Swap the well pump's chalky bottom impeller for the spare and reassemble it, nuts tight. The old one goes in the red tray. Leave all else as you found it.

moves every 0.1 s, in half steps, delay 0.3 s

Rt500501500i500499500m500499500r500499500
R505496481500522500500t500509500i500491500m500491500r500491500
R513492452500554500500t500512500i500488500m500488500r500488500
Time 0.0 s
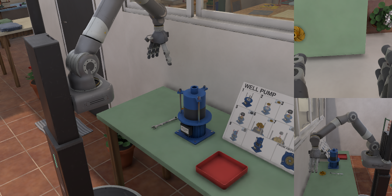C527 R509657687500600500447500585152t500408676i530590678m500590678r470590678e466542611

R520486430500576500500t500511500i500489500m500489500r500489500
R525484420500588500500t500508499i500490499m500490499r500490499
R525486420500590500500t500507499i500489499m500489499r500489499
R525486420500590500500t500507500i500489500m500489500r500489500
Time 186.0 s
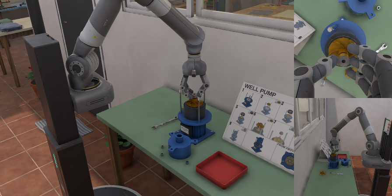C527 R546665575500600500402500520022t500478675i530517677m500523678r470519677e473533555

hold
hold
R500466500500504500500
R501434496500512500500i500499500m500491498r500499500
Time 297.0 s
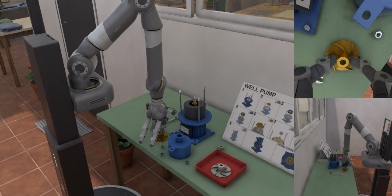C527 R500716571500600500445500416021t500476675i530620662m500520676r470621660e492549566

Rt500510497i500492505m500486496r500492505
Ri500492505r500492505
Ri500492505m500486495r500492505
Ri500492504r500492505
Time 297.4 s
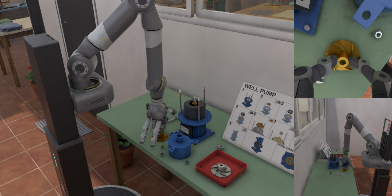C527 R500716571500600500445500416020t500477675i530608669m500520676r470611668e492549566

Ri500495503r500492505
R500490498
R500472498i500497501
R504454499i500498500r500499500
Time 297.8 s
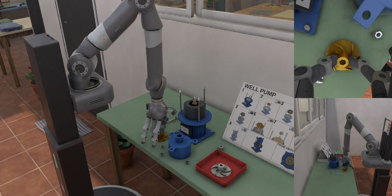C527 R500716571500600500445500416020t500477675i530599674m500520677r470601674e492549566

R510442497e443462593
R515438494i500498501e442462563
R522434485r500498501e442464545
R533424477e439468537
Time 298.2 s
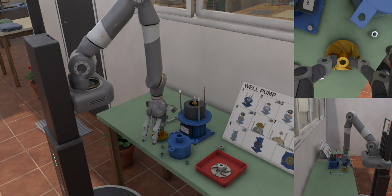C527 R501707570501600500445501416020t500477675i530597675m500520677r470598675e483542581

R545420473e443470526
R552422470e456478514
R556424470e466482505
R559422473e472486500
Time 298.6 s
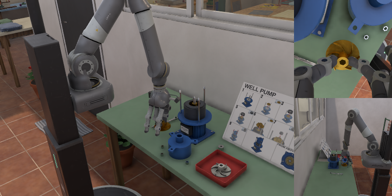C527 R507693567501600501445501416020t500477675i530595676m500520677r470597676e470533588

R558422484e476488499
R560420493e480490501
R559420506e482492503
R557422518500502500500e482494503
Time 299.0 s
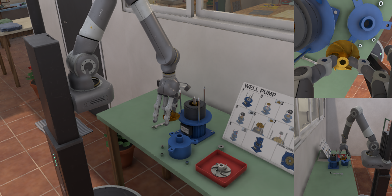C527 R519676561500600500445501416020t500477675i530595676m500520677r470596676e463529588

R555424529e484496504
R552426537e489498508
R553436547e498504514
R558448552e513512520
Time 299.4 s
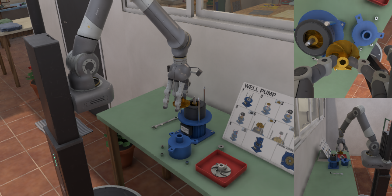C527 R533657564500600500444500417020t500477675i530595676m500520677r470596676e458528588

R549484544e525518523
R528528526500500500500e531522520
R512540510
hold
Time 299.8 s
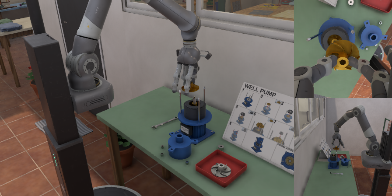C527 R544646573500600500444500417020t500477675i530595676m500520677r470596676e460530593

R498502500
hold
hold
R500510500
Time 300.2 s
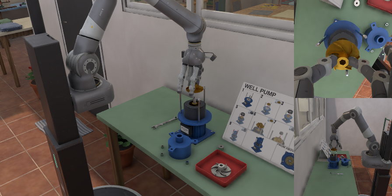C527 R546652575500600500444500417020t500477675i530595676m500520677r470596676e464532594

R500526498500502500500
R500538498
R500542498
R498536500
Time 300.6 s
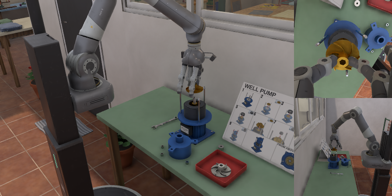C527 R546655575500600500444500417020t500477675i530595676m500520677r470596676e465533595

R498526500
R500526500
R500536500
R500538500
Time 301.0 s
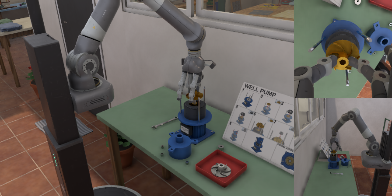C527 R546663575500600500444500417020t500477675i530595676m500520677r470596676e469536597

R500528500
R498514498
hold
hold
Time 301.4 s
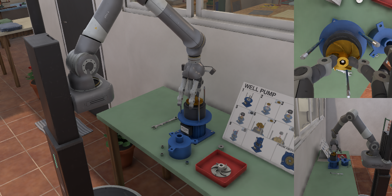C527 R546671575500600500444500417020t500477675i530595676m500520677r470596676e473539598

R500500500
Rt500509497r500499500
Rt500504499m500493498
Rt500499500m500500501r500501500
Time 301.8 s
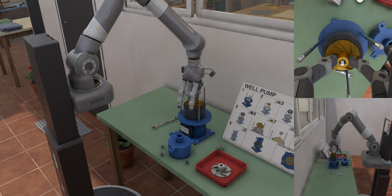C527 R546671575500600500443500418020t500476675i530595676m500520677r470595676e473539598

Rt500498500m500502500r500501500
Rt500497500m500503500
Rt500496500m500504500
Rm500504500
Rt500497500i500510495r500509495
R500500500t500498500i500517491m500503500r500516491
Rt500498500i500521487r500521487
Ri500519487m500502500r500518487
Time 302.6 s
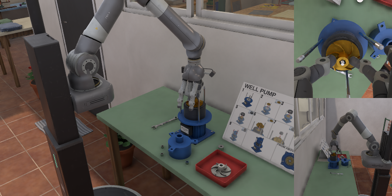C527 R546671575500600500443500418029t500472676i530595676m500525677r470596676e473539598

Ri500511492r500509493
Ri500506495r500505496
R500480500i500502498r500502498
R500448500i500502498r500503497
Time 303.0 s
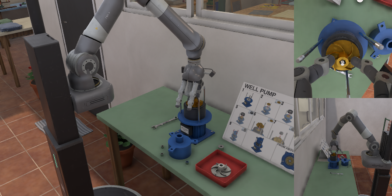C527 R546671575500600500443500418034t500470676i530618663m500527677r470618663e473540598

R500430500i500503497r500505496
R498432500i500503497m500501501r500507494
R500454500i500503497r500508493
Ri500506494r500505496
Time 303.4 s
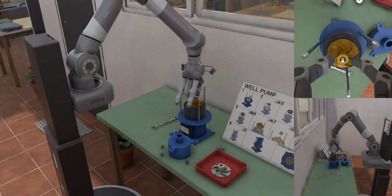C527 R546664575501600500443500418034t500470676i530619662m500528677r470616664e468536596

R502498500r500505496
hold
Ri500505496r500502498
Rt500495502i500503498m500504501r500499501
